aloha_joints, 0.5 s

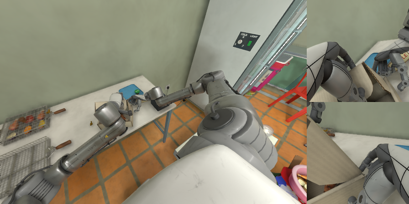R joints 40 70 -77 100 14 4 102, 612 -240 58, -3 67 -74, 97 19 12, 38, tips 13 13 128, 16 89 129, 6 47 81, -11 43 71. L joints 48 11 -66 109 -2 -75 60, 576 -177 174, 34 -21 -91, -78 48 -40, 25, tips 15 -24 122, 16 -83 123, 7 -47 80, -10 -44 71. Torso joints 747. Base. Head -39 46. Camera 118 -54 647, 54 -44 -72, -63 -78 0
[0.840, 0.196, -1.145, 1.899, -0.027, -1.305, 1.051, 0.24, 0.015, -0.024, 0.122, 0.016, -0.083, 0.123, 0.007, -0.047, 0.080, -0.010, -0.044, 0.071, 0.699, 1.215, -1.348, 1.743, 0.238, 0.078, 1.779, 0.37, 0.013, 0.013, 0.128, 0.016, 0.089, 0.129, 0.006, 0.047, 0.081, -0.011, 0.043, 0.071, 0.747, 0.000, 0.000, 0.000, -0.680, 0.800]

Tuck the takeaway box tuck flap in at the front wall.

[0.745, 0.226, -1.208, 1.877, -0.260, -1.156, 1.130, 0.06, 0.016, -0.032, 0.120, 0.018, -0.073, 0.121, 0.007, -0.047, 0.076, -0.010, -0.044, 0.069, 0.700, 1.215, -1.349, 1.742, 0.239, 0.080, 1.779, 0.37, 0.013, 0.013, 0.128, 0.016, 0.088, 0.129, 0.007, 0.047, 0.081, -0.011, 0.043, 0.071, 0.747, 0.000, 0.000, 0.000, -0.677, 0.798]
